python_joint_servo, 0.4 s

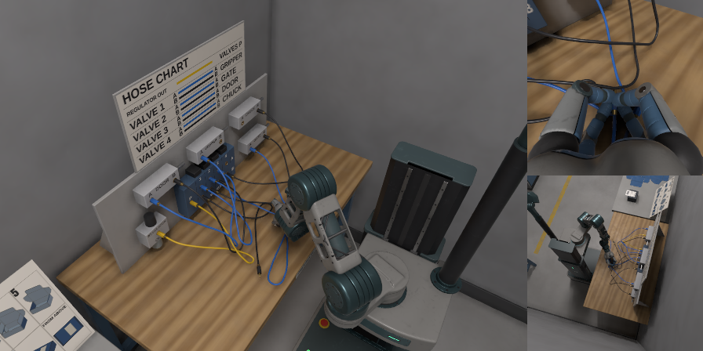R joints 18 98 40 130 26 -39 167, -101 -425 28, -63 -52 -57, -13 81 -58, 10, tips 0 -12 151, 4 0 148, 0 17 154, -19 0 155. Torso joints 577. Base. Camera 788 41 1146, -62 -39 -69, -54 84 1
arm.servo_j([0.320, 1.706, 0.698, 2.266, 0.458, -0.680, 2.914])
arm.gripper.move(0.010)
arm.move_thumb(0.000, -0.012, 0.151)
arm.move_index(0.004, 0.000, 0.148)
arm.move_middle(0.000, 0.017, 0.154)
arm.move_ring(-0.019, 0.000, 0.155)
torso.move(0.577)
base.move(0.000, 0.000, 0.000)

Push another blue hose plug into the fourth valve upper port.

arm.servo_j([0.284, 1.707, 0.658, 2.299, 0.484, -0.661, 2.951])
arm.gripper.move(0.000)
arm.move_thumb(0.000, 0.000, 0.145)
arm.move_index(-0.010, 0.000, 0.138)
arm.move_middle(0.000, -0.013, 0.134)
arm.move_ring(0.012, 0.000, 0.135)
